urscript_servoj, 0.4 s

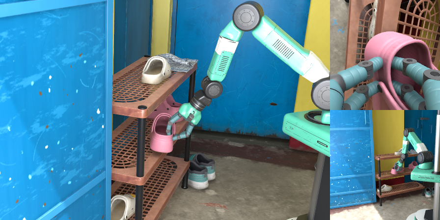R joints 47 47 118 -30 -20 18, 471 -376 508, 49 -26 -83, 69 -46 55, 5, tips 19 -9 146, 18 12 147, -18 11 146, -18 -12 146. Torso joints 475. Camera 1331 1120 1231, -45 -83 -34, -88 46 5
servoj([0.8205, 0.8290, 2.0610, -0.5307, -0.3571, 0.3081])
rq_move(244)
set_thumb([0.019, -0.009, 0.146])
set_index([0.018, 0.012, 0.147])
set_middle([-0.018, 0.011, 0.146])
set_ring([-0.018, -0.012, 0.146])
set_torso([0.475])

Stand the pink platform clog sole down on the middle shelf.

servoj([0.8134, 0.9367, 1.8052, -0.7716, -0.2477, 0.5822])
rq_move(255)
set_thumb([0.018, 0.003, 0.140])
set_index([0.018, -0.008, 0.137])
set_middle([-0.018, -0.006, 0.138])
set_ring([-0.018, 0.007, 0.137])
